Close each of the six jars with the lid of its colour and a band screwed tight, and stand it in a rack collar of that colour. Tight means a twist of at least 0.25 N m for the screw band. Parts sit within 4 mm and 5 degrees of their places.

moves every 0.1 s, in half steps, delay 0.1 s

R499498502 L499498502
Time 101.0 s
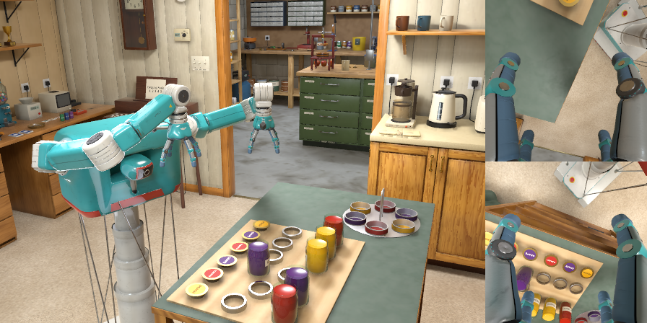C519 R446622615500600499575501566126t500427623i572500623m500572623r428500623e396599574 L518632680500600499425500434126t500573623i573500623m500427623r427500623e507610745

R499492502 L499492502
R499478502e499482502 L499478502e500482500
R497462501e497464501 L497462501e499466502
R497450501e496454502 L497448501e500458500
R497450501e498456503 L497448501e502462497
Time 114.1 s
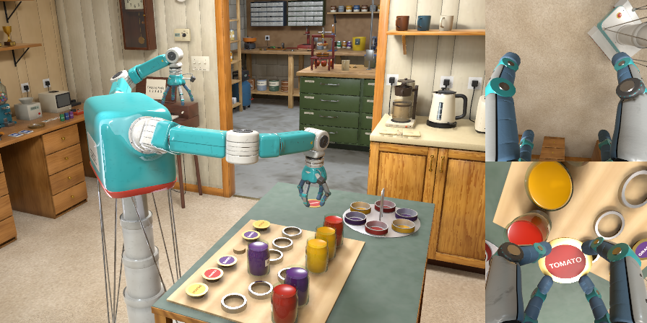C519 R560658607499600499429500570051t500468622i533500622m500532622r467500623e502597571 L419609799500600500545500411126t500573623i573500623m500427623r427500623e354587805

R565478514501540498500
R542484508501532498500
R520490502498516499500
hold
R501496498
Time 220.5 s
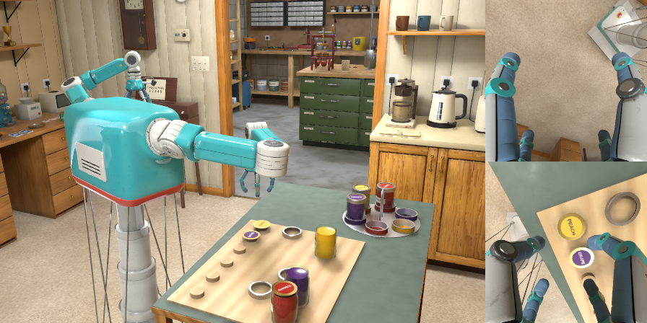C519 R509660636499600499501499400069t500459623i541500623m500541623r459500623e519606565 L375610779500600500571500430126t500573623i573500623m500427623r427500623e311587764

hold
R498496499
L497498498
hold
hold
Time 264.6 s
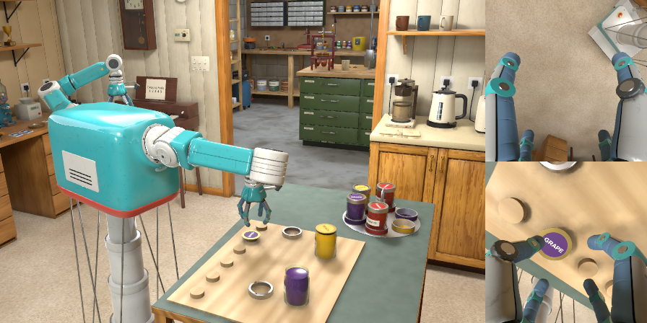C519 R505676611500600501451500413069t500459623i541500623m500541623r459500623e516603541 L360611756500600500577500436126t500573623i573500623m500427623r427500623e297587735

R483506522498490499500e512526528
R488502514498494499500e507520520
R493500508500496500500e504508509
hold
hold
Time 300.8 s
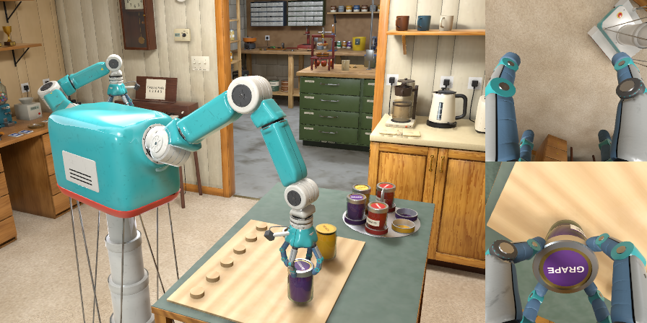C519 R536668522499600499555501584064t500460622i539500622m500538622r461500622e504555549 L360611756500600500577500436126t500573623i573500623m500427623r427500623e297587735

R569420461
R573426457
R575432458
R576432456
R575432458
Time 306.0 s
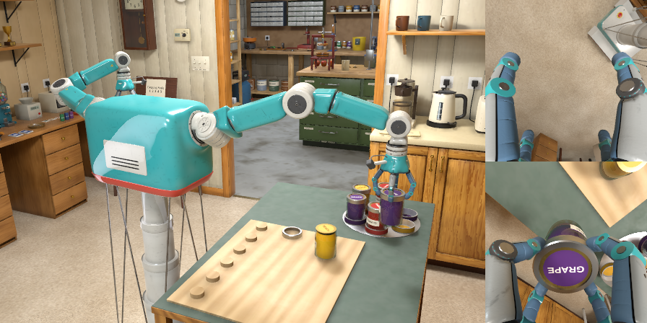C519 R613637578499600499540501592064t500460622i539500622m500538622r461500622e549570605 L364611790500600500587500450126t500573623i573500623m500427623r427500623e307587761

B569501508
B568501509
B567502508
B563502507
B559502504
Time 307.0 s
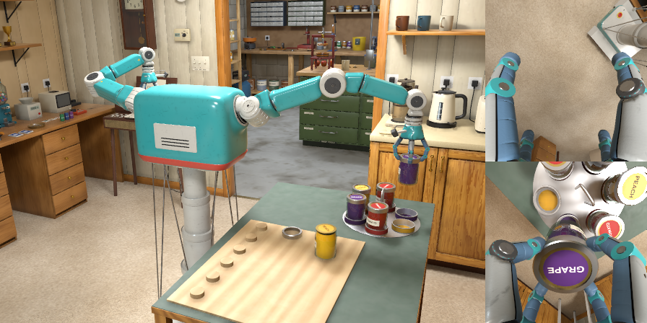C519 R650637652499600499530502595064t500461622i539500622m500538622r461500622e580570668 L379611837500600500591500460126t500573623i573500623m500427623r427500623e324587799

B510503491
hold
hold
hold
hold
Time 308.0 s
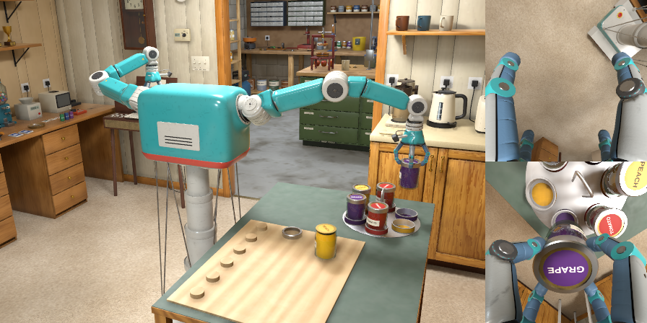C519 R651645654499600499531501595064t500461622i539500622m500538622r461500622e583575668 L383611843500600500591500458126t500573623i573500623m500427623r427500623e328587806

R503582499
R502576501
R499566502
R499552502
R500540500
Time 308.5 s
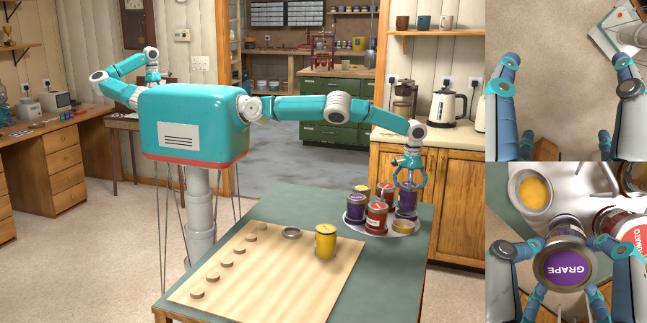C519 R652668654499600499531501595064t500461622i539500622m500538622r461500622e583592660 L383611843500600500591500458126t500573623i573500623m500427623r427500623e328587806

R498528499
R498516499
R498504499
hold
hold
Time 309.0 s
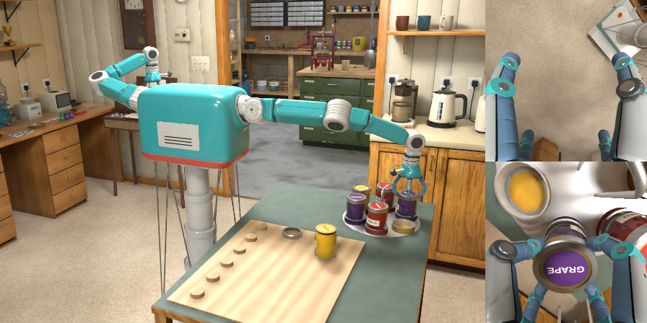C519 R652676654500600499530501595064t500461622i539500622m500538622r461500622e584598660 L382611843500600500591500458126t500573623i573500623m500427623r427500623e328587806

hold
R498500499500502500500e499512495 Le500500500
Re496518491
R499500497e494522490 Le500502500
Re492528486 Le500502500
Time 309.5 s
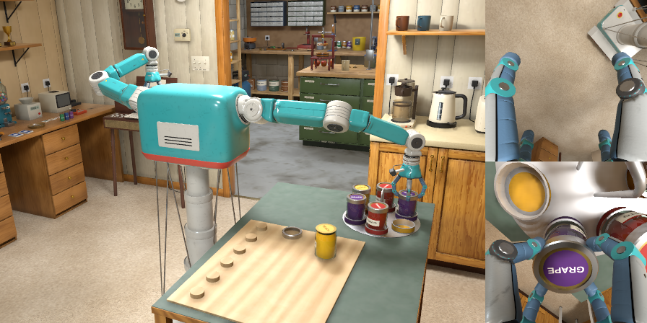C519 R652676654500600499531501595064t500461622i539500622m500538622r461500622e583599659 L382611843500600500591500458126t500573623i573500623m500427623r427500623e328587806

Re492524486
Re493524489
Re493524492
Re494526494
R498500496e494528494
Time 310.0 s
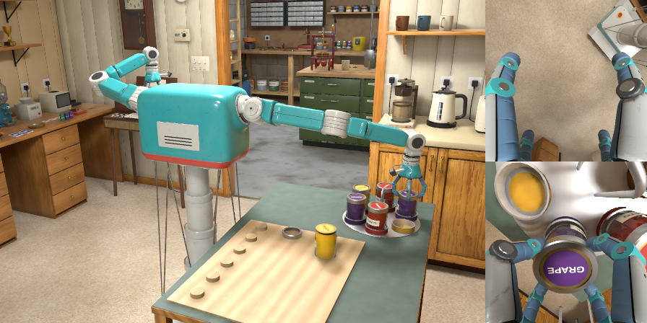C519 R652676654500600498531501595064t500461622i539500622m500538622r461500622e581607656 L383611843500600500591500458126t500573623i573500623m500427623r427500623e328587806

Re496532495
hold
Re497528501
Re498532503
hold
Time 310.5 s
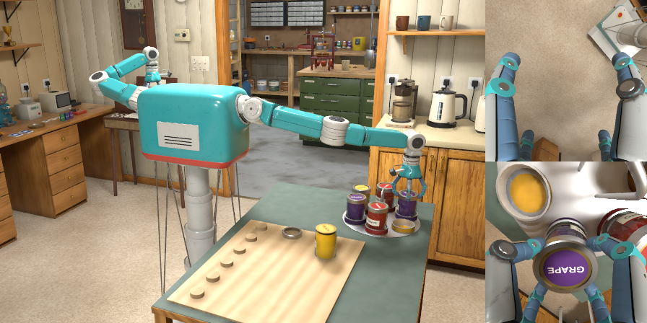C519 R652676654500600498531502595064t500460622i539500622m500538622r461500622e580612655 L382611843500600500591500458126t500573623i573500623m500427623r427500623e328587806

hold
Rt500527491i462500483m500463484r538500484
Rt500513497i480500495m500481495r520500495
R498496499t500499500i500500501m500500501r500500501
Rt500498500i501500500m500501500r499500500
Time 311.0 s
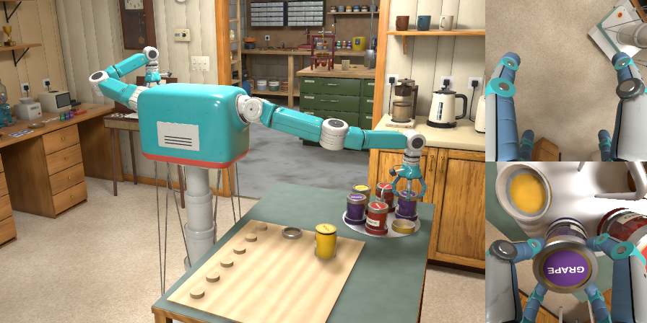C519 R652676654500600498531502595064t500460622i539500622m500538622r461500622e580615655 L382611843500600500591500458126t500573623i573500623m500427623r427500623e328587806

R500492500499500502500t500497500i502500500m500502500r498500500
R500476500t500497500i503500500m500503500r497500500
R499456502500496500500t500496500i505500500m500506500r495500500
R495434504500482500500t500497501i506500500
R491420508500464500500t500497501m500505500r496500500
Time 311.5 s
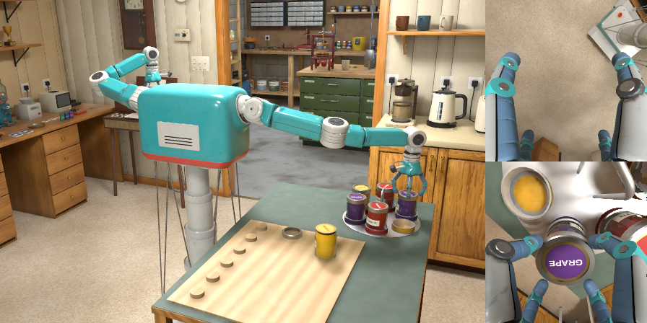C519 R652671654499600498530502595073t500456622i543500623m500542623r457500623e580612654 L383611843500600500591500458126t500573623i573500623m500427623r427500623e328587806

R481422521502446501500t500497501m500504500r496500500e485468470
R470432536502434501500i502500500e482476467
R456444549500430500500r498500500e475484463 Le499496497
R446452561500428500500
R440462569500428500500
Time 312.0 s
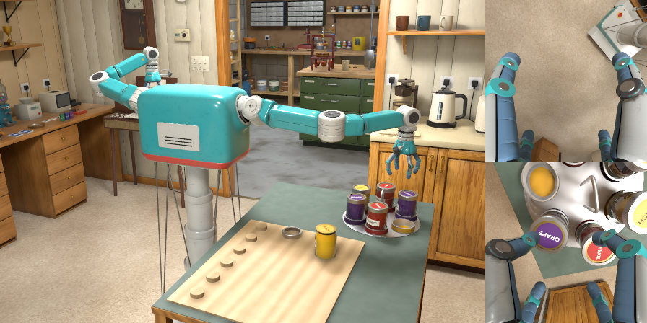C519 R644652664500600498474502596083t500452623i548500623m500548623r452500623e574603644 L383611843500600500591500458126t500573623i573500623m500427623r427500623e328587806

R436474576499430502500
R435480581499430502500
R435486581502430501500
R433490577502430501500
R433490577501428503500
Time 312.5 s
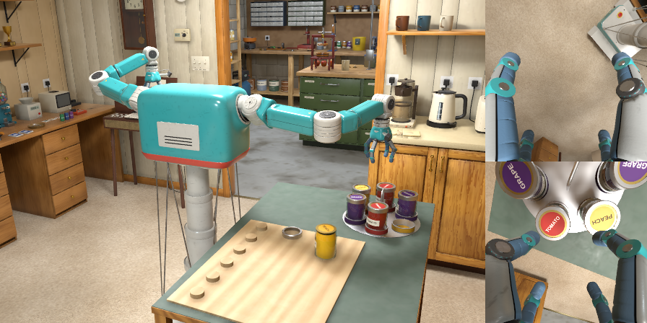C519 R628647683500600497424502564083t500452623i548500623m500548623r452500623e571603640 L383611843500600500591500458126t500573623i573500623m500427623r427500623e328587806

R435488578499428502500
R435488581500430500500
R434490580502430501500
R434490580501430503500
R435490578501430503500
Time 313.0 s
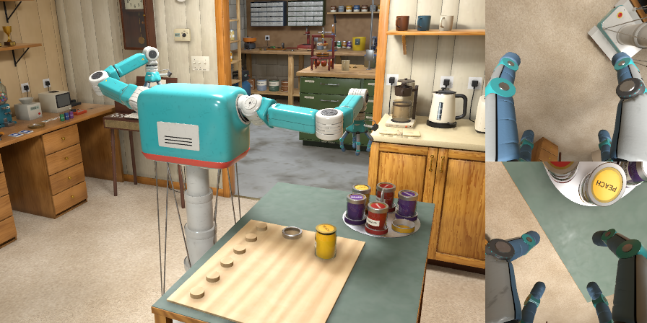C519 R610645704501600498400501502083t500452623i548500623m500548623r452500623e574601643 L383611843500600500591500458126t500573623i573500623m500427623r427500623e328587806

R435488578502430501500
R435488578502430501500
R440490572502432501500
R454492557502440501500
R467494537500454500500
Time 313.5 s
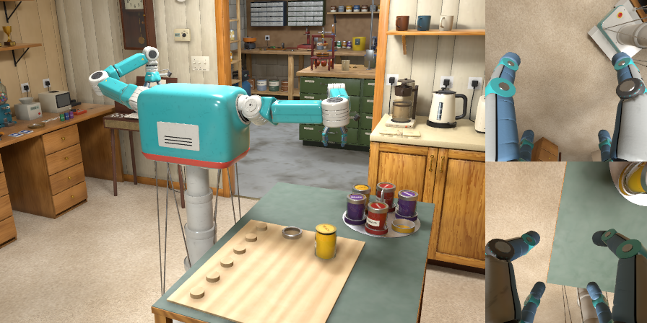C519 R591643727501600498423499436083t500452623i548500623m500548623r452500623e582590657 L382611843500600500591500458126t500573623i573500623m500427623r427500623e327587806

R483494518500476500500
R495496504502492501500
hold
hold
hold
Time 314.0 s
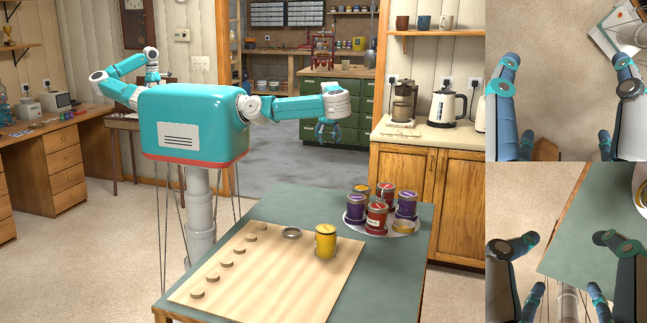C519 R588643730500600498435499424083t500452623i548500623m500548623r452500623e582588659 L382611843500600500591500458126t500573623i573500623m500427623r427500623e327587806

B496500500
B488500500
B479500500
B471500500
B463500500
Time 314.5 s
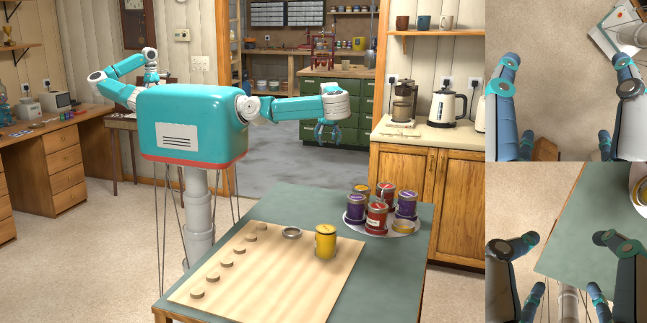C519 R586643726500600498435499424083t500452623i548500623m500548623r452500623e580588654 L381611839500600500591500458126t500573623i573500623m500427623r427500623e325587801

B456500500
R498496496 B449500500
B443500501
B438500501
B434500501
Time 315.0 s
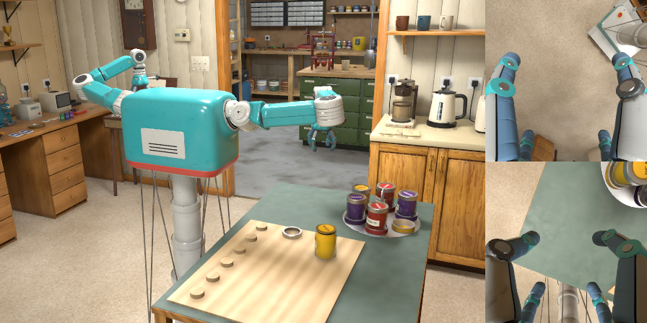C519 R576643703500600498435499424083t500452623i548500623m500548623r452500623e570588631 L370611816500600500591500459126t500573623i573500623m500427623r427500623e315587778

B432500501
B430500501
B429500501
B431500501
B432500501
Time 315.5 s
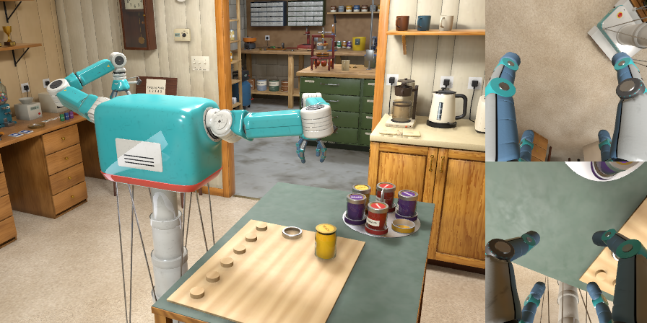C519 R560643669500600499435499424083t500452623i548500623m500548623r452500623e554588598 L354611781500600500591500459126t500573623i573500623m500427623r427500623e300587744

B435500501
B440500501
B444499501
B450499501
B458500500
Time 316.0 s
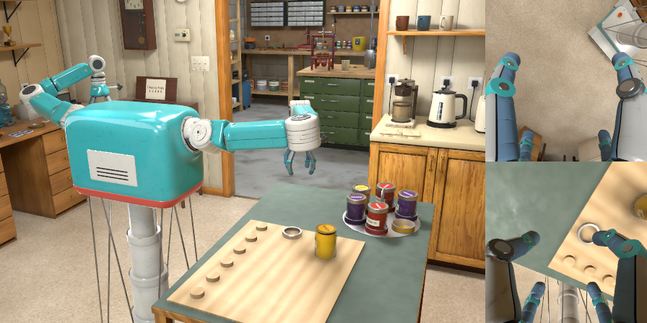C519 R546643638501600499435499424083t500452623i548500623m500548623r452500623e540588567 L340611750500600500591500459126t500573623i573500623m500427623r427500623e285587713

B465500500
B473500500
B482500500
B490500500
hold
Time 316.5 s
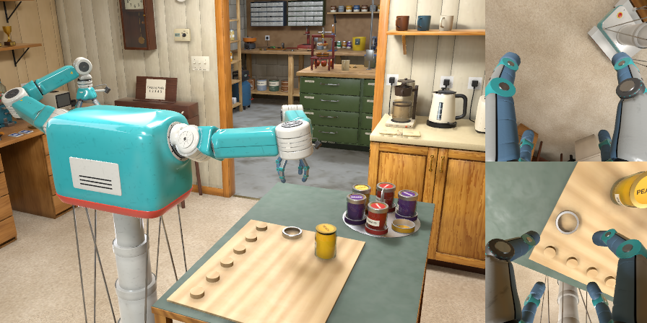C519 R539643623501600499435499424083t500452623i548500623m500548623r452500623e534588552 L333611734500600500591500459126t500573623i573500623m500427623r427500623e278587697

hold
hold
hold
R499500497
R500516500
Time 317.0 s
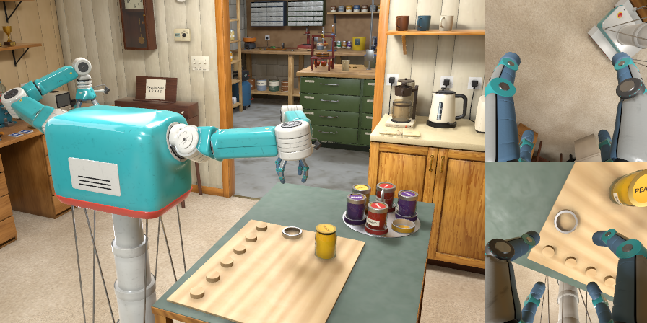C519 R539643622501600499435499424083t500452623i548500623m500548623r452500623e533588551 L332611734500600500591500459126t500573623i573500623m500427623r427500623e278587697

R500534500500498500500 L500498500
R498556499500482500500
R498572499502464501500
R500576500502452501500
R499572502500446500500e506452538
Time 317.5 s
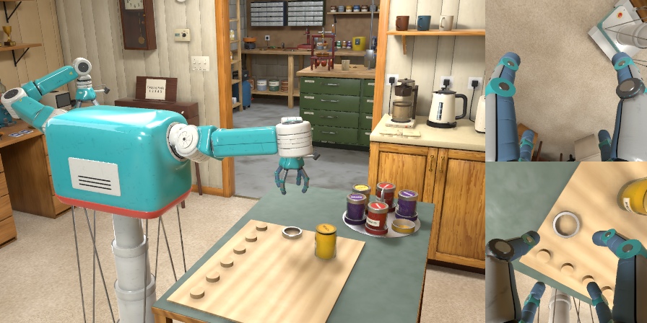C519 R539655622500600499446499416083t500452623i548500623m500548623r452500623e534587552 L333611734500600500591500459126t500573623i573500623m500427623r427500623e278587697

R500564500500448500500e499400573
R501552498501454498500e493392597
R500546500501456498500e493430593
R499546502502458501500e498468580
R499540502502458501500
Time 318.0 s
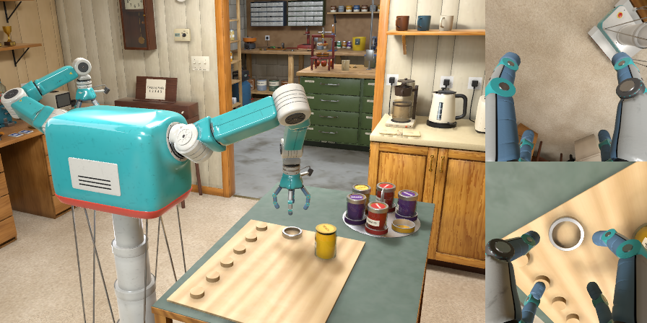C519 R539672622501600498489498401083t500452623i548500623m500548623r452500623e533567572 L332611734500600500591500459126t500573623i573500623m500427623r427500623e278587697

R499530502502462501500
R498514499502476501500
hold
hold
hold
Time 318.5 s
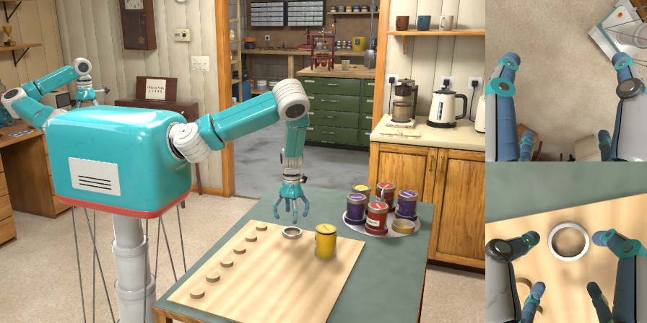C519 R539679622500600499516499401083t500452623i548500623m500548623r452500623e534566580 L333611734500600500591500459126t500573623i573500623m500427623r427500623e278587697

R499478495
R496462486
R491464479498494499500e501526418
R488476477498488499500e505570399
R490478478500486500500e499606384
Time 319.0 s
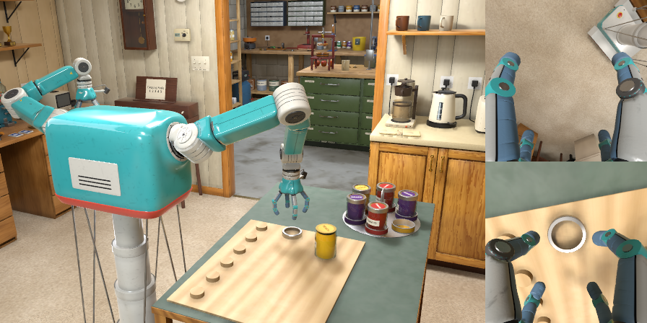C519 R538674620500600499517499401083t500452623i548500623m500548623r452500623e534569569 L333611734500600500591500459126t500573623i573500623m500427623r427500623e278587697

R492478474500486500500
R492476470498486499500
R486474464498476499500
R476468445500454500500
R470466423500436500500e437578401
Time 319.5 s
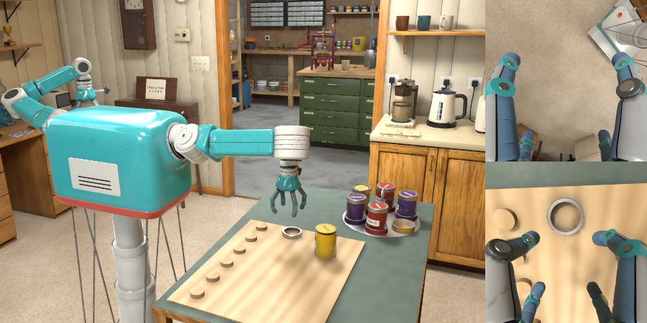C519 R535668613500600499533499406083t500452623i548500623m500548623r452500623e530590545 L333611734500600500591500459126t500573623i573500623m500427623r427500623e278587697

R468466415500430500500e424584408
R471470426498432499500e428570429
R479478449497444501500e450534458
R487486470497460501500e472508477
R494492487499480502500
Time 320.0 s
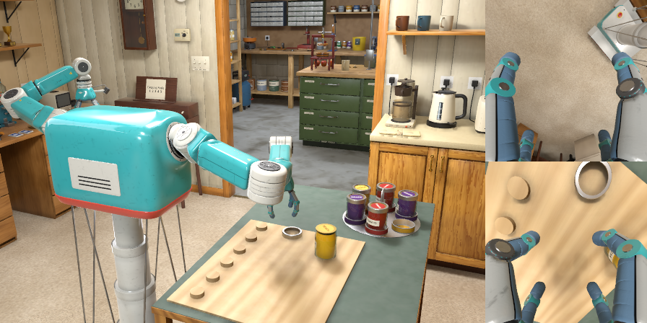C519 R527660593500600499582499442083t500452623i548500623m500548623r452500623e512608523 L332611734500600500591500459126t500573623i573500623m500427623r427500623e278587697

R498496496500494500500
hold
hold
B502500501
B511500503
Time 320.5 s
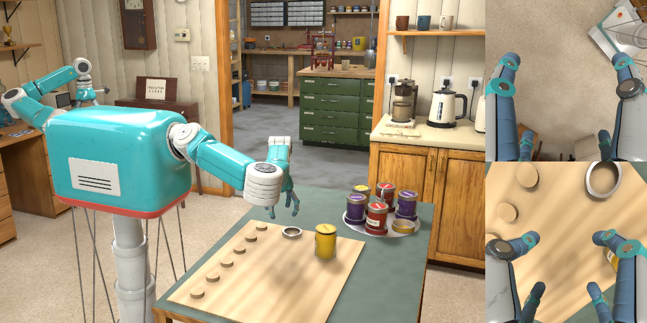C519 R527660592501600499585499447083t500452623i548500623m500548623r452500623e511608523 L333611734500600500591500459126t500573623i573500623m500427623r427500623e278587697

B525500507
B539500512
B549501516
B556501519
B557501517
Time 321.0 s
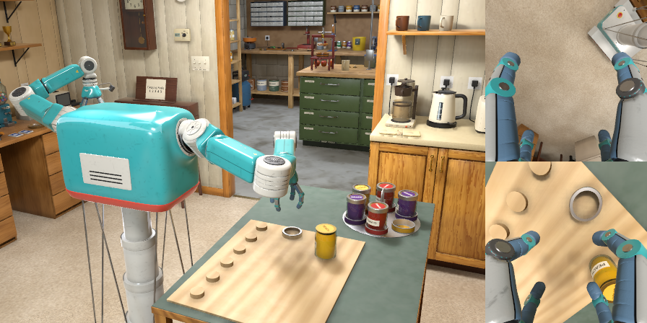C519 R533660610501600499586499449083t500452623i548500623m500548623r452500623e520608540 L336611747500600500592500461126t500573623i573500623m500427623r427500623e282587708

B553501514
B544501511
B532502507
B517502501
B506502488
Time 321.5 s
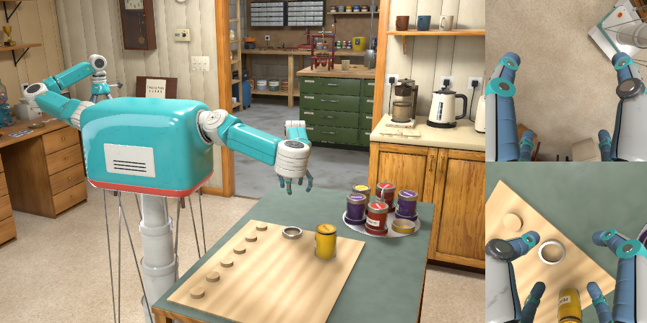C519 R544660642500600499589499454083t500452623i548500623m500548623r452500623e534608570 L338611767500600500594500467126t500573623i573500623m500427623r427500623e287587724

B501502473
R499498497 L501498498 B500502458
R502498501 B500502449
B499502449
L498496499 B499501460
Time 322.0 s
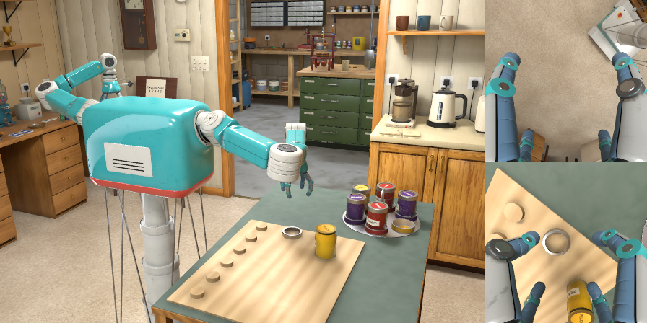C519 R543660630500600499584499446083t500452623i548500623m500548623r452500623e526608560 L351611774500600500591500458126t500573623i573500623m500427623r427500623e295587738

L497496498 B500500481
hold
R502498504 L500498500
hold
hold
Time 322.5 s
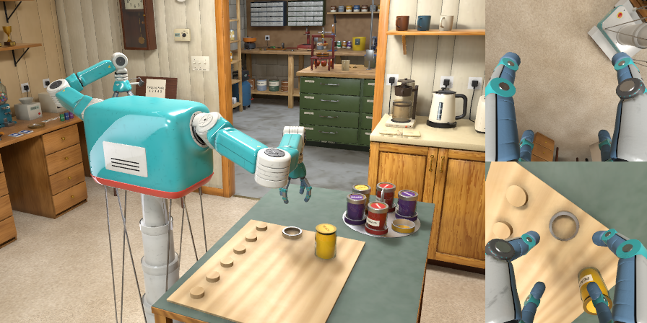C519 R541660621500600499580499440083t500452623i548500623m500548623r452500623e519608552 L360611779500600500587500451126t500573623i573500623m500427623r427500623e302587746

hold
hold
hold
hold
hold
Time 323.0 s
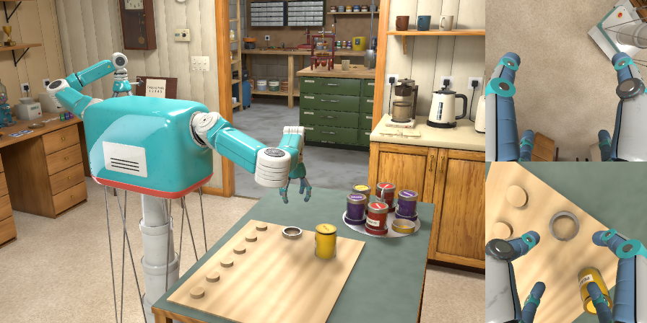C519 R540660621500600499580499440083t500452623i548500623m500548623r452500623e519608552 L359611779500600500587500451126t500573623i573500623m500427623r427500623e301587746

R499520502e497522501 B500500500
R498546503e494544503 L500498500
R495572504e493546505
R494590506
R495592504
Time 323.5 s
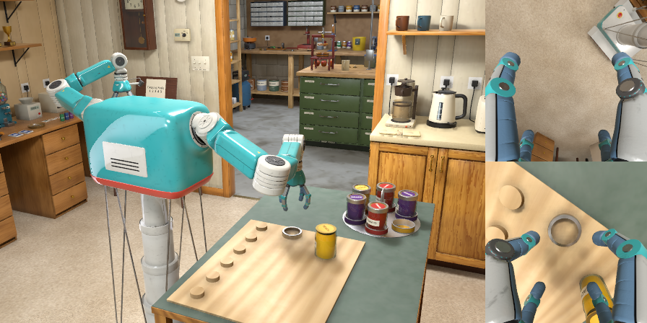C519 R540672621500600499580499440083t500452623i548500623m500548623r452500623e518617553 L359611779500600500587500451126t500573623i573500623m500427623r427500623e301587746

R498584503
R499570502
R500556500t500504500i496500500m500495500r504500500
R500538500t500505500i495500500r505500500
R500524500i495500500m500494500r505500500
